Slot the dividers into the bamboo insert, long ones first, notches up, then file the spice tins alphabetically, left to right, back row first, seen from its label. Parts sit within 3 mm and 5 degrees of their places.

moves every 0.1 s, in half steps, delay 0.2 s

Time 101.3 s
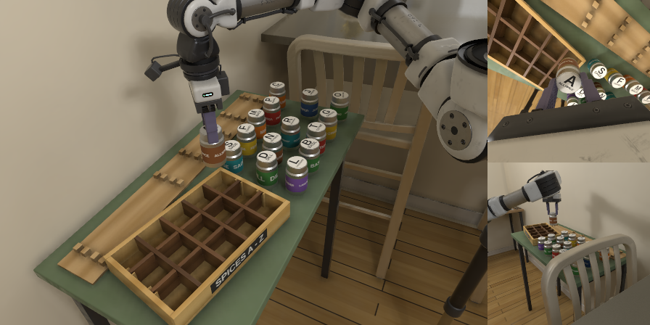C538 R476602399501600500477500597043e553548445

R428498410500508500500
R427500409500508500500
R428500410500508500500
R431502415499508503500
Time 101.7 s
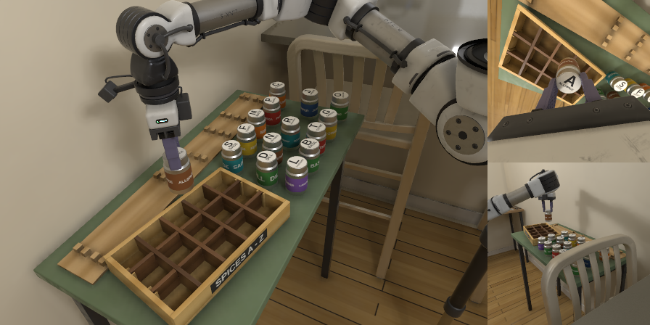C538 R461602380501600500483500599043e534547433

R437504424499506503500
R447508437
R461512451
R475516471500500500500
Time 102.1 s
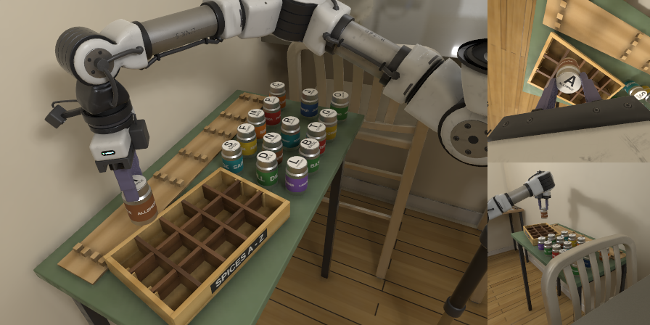C538 R446602362500600500489500599043e518548417

R487516487
hold
R500502500
hold
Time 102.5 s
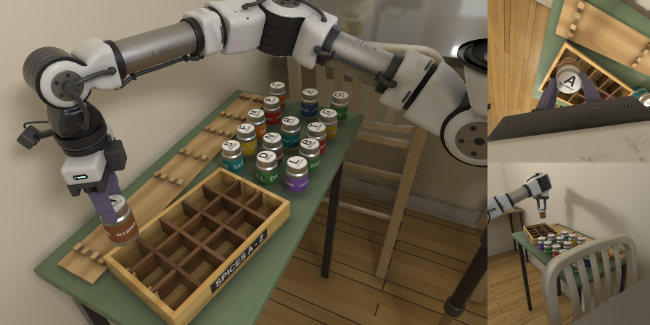C538 R440605355501600500489500599043e512551410

hold
hold
R500512500
R498526501
R498544501
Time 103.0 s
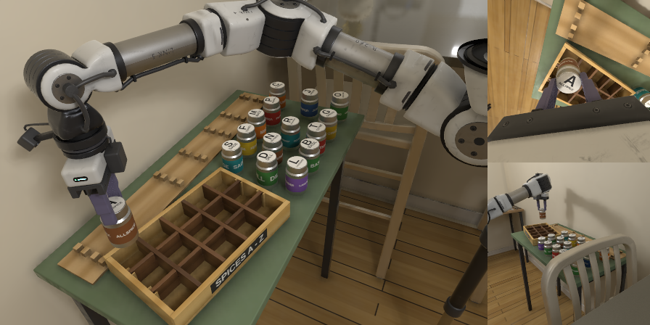C538 R440606355500600500489500599043e512551410

R498552501501500502500
R500550500
R500540500
R500538500
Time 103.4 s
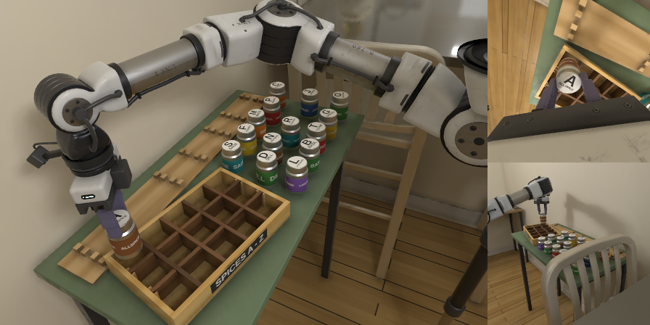C538 R440615355500600500489500599043e512555411

R500538500
R500536500
R500534500
R500524500
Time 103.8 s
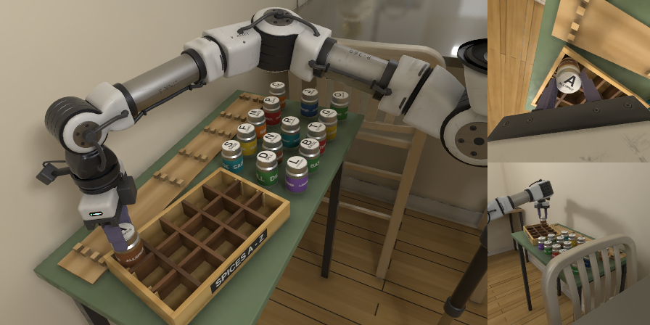C538 R440623355500600500489500599043e511558411

R500516500500500500515
hold
hold
hold
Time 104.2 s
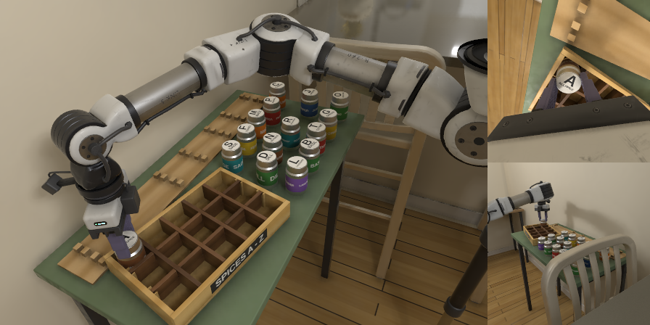C538 R440627355500600500489500599043e511561412

hold
hold
hold
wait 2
R500500500
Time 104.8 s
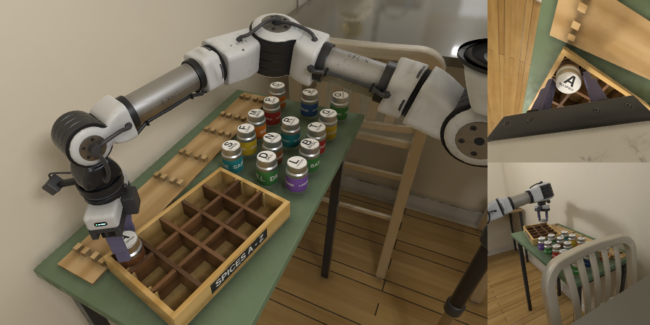C538 R440628355500600500489500599058e510561412

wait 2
R500486500
R501470502
R514454510
R531448523
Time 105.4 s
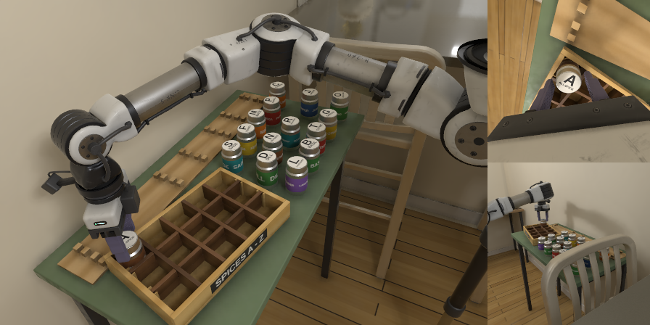C538 R440626355500600500489500599058e511561412

R557460542
R578476558500502500500
R588492566
R589496567
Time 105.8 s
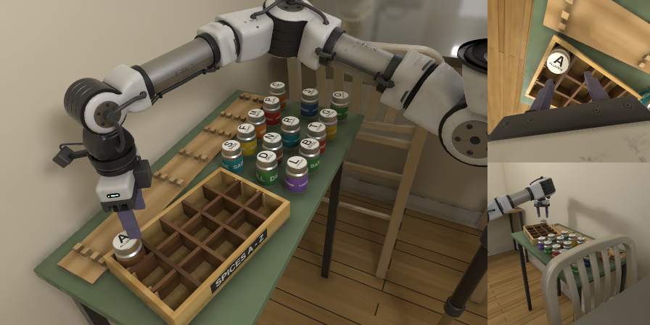C538 R448618362499600500489500599058e516555418

R590500566
R590500566502502499500e586492567
R590502566
R589502567
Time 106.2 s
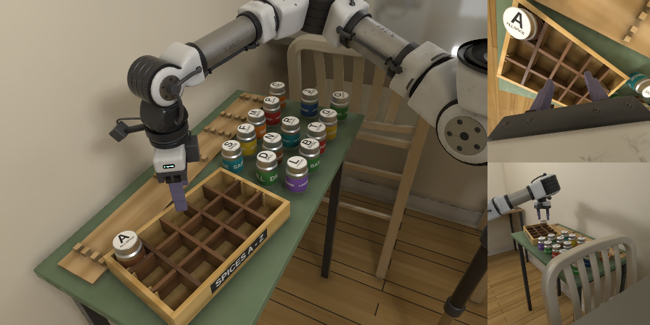C538 R467617375499600500490500599058e533551434

R590500569
R591500568499502498500
R590500566
R590502566
